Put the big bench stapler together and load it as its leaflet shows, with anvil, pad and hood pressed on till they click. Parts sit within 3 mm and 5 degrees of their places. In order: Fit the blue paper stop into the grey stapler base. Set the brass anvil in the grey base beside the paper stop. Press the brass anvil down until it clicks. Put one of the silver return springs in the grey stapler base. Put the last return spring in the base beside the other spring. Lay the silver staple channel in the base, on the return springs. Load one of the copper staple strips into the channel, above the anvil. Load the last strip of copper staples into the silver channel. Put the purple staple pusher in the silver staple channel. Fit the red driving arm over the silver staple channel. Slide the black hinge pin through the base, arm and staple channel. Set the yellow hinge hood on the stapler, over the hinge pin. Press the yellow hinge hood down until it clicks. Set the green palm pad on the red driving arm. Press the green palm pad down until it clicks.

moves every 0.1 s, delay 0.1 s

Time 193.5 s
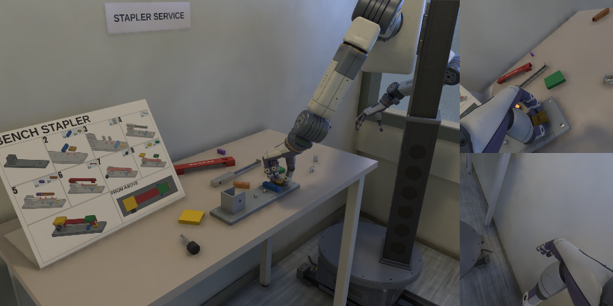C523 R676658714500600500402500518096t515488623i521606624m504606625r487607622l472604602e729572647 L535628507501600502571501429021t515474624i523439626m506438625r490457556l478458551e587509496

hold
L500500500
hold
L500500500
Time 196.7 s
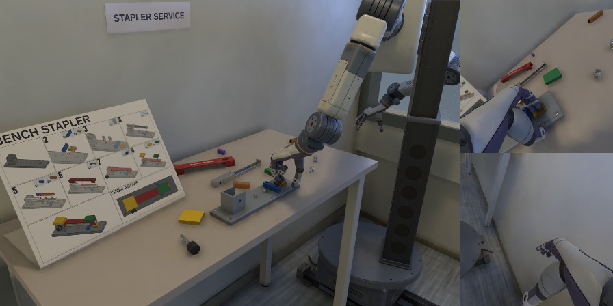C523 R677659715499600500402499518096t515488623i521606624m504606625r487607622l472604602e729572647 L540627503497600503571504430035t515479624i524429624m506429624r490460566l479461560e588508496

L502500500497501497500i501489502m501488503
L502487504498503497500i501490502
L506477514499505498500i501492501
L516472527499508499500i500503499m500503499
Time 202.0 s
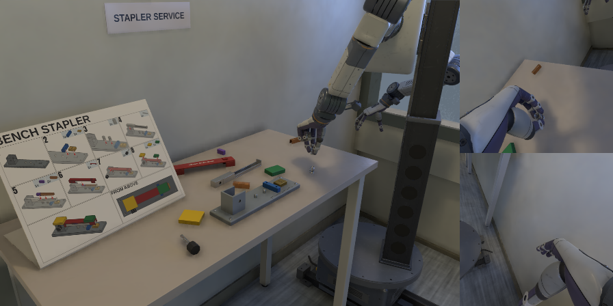C523 R676658714500600500402500518096t515488623i521606624m504606625r487607622l472604602e729572647 L568621551500600500532500405007t515465624i524443625m506444625r490459557l479459552e593501496

L464494455500491500500
L464495455500491500500e496496503
L464496455500491500500r500498499e496501501
L464497455500491500500
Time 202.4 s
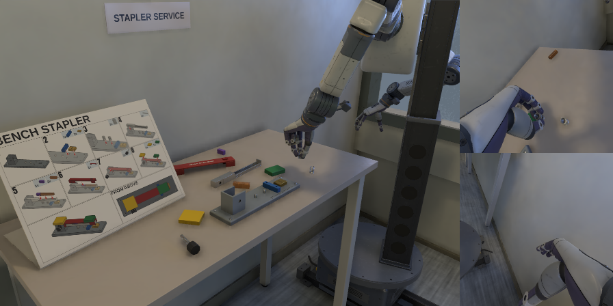C523 R676658714500600500402500518096t515488623i521606624m504606625r487607622l472604602e729572647 L553618533500600501544501410007t515465624i524443626m506444625r490458556l478458551e591496498

L464497455500491500500
L464497455500491500500
L464496455500491501500
L465496455499491501500
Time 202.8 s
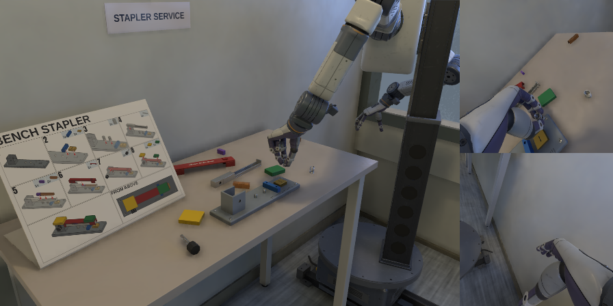C523 R676658714500600500402500518096t515488623i521606624m504606625r487607622l472604602e729572647 L538617515500600502555501416007t515465624i524443626m506444625r490457556l478458551e588499498

L466498457499491500500
L466501458500491500500
L470506463500492500500
L475512469500493501500
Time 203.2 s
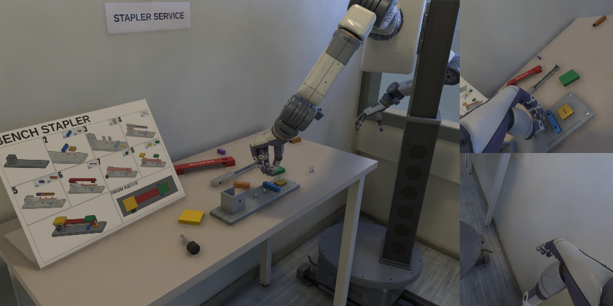C523 R676658714500600500402500518096t515488623i521606624m504606625r487607622l472604602e729572647 L524616497500600501565501424007t515465624i524443626m506444625r490457556l478458551e584506498

L483515479499495501500
L491516489
L497513496499499500500m500503499
L500509500500499500500
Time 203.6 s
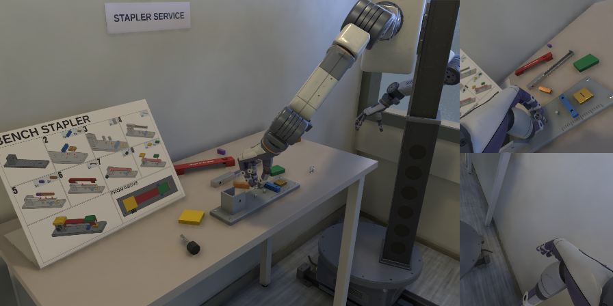C523 R676658714500600500402500518096t515488623i521606624m504606625r487607622l472604602e729572647 L517621487499600501570501429007t515465624i524443626m506444625r490457556l478458551e582518498

L499504500
hold
L500500500
hold
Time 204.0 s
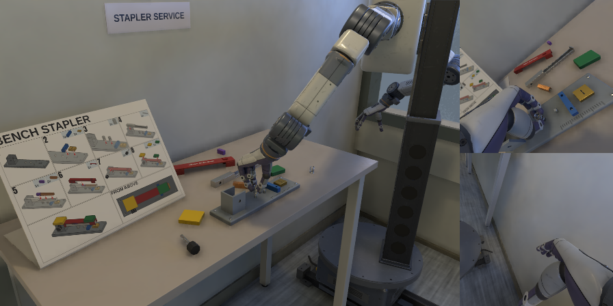C523 R676658714500600500402500518096t515488623i521606624m504606625r487607622l472604602e729572647 L516624487500600501571501429007t515465624i524443626m506444625r490457556l478458551e581521498

hold
hold
L500502500
L500504500499500501500
L500506500
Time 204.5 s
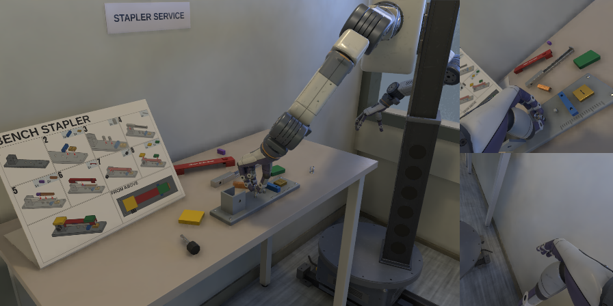C523 R676658714500600500402500518096t515488623i521606624m504606625r487607622l472604602e729572647 L517624487499600501571501429007t515465624i524443626m506444625r490457556l478458551e581521498

L500506500
L500506500
L500506500
L500505500
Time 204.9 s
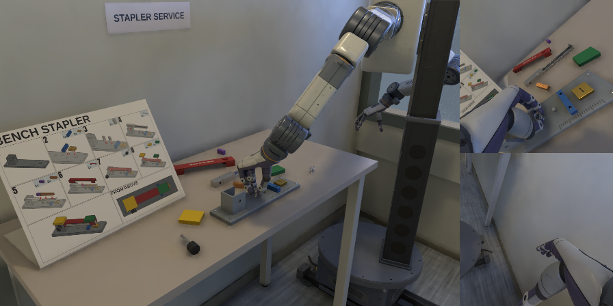C523 R676658714500600500402500518096t515488623i521606624m504606625r487607622l472604602e729572647 L516626487499600500571501429007t515465624i524443626m506444625r490457556l478458551e581523498

hold
hold
hold
Lt501495499i499504499m500502500
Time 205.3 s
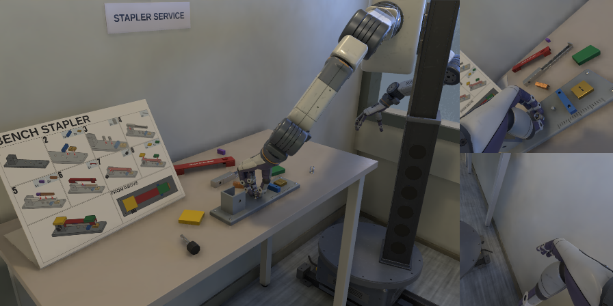C523 R676658714500600500402500518096t515488623i521606624m504606625r487607622l472604602e729572647 L516628487499600500571501429007t515465624i524443626m506444625r490457556l478458551e581524498

L500499500t501500500i500501500m500501500
Lt500502500i500498500m500498500
L500498500t500504500i500496500m500496500
L500494500t500510499i500488499m500488499r500501502l500501501
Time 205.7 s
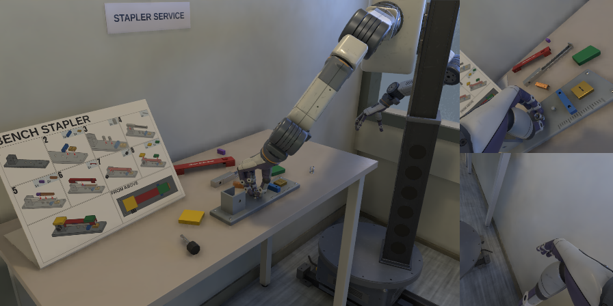C523 R676658714500600500402500518096t515488623i521606624m504606625r487607622l472604602e729572647 L516627487498600500571501429010t515467624i524442626m506443626r490457556l478458551e581524498

L501488500t500516500i500481499m500481500r500504504l501503503
L503481502500502500500t500512500i500486500m500485500r500501505l500501504
L506475506500504500500i500493500m500493500r500501503l500501503
L515475516500506500500r500499504l500499504
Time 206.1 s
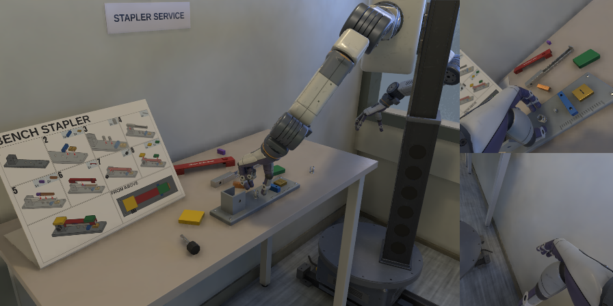C523 R676658714500600500402500518096t515488623i521606624m504606625r487607622l472604602e729572647 L517623487498600500570501429041t515481624i524425625m506425625r490459559l478460554e581519498

L525480525500508499500r500500504
L533486532500510499500l500500503
L536491535500511500500r500500502
L537495536500510500500
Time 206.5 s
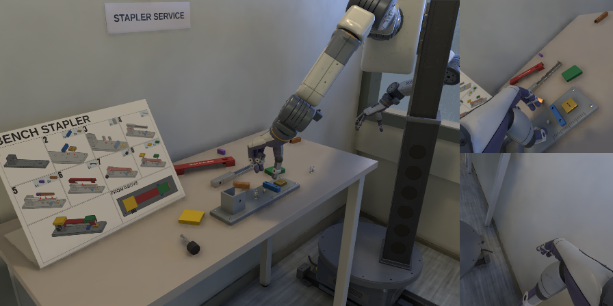C523 R676658714500600500402500518096t515488623i521606624m504606625r487607622l472604602e729572647 L526615496499600500562501421044t515483624i524424625m506424625r490459564l478460558e584504498

L537497536501510499500r500501501l501500501
L537498536501511499500r500501501
L538498537500511499500l501501501
L537498537500510499500
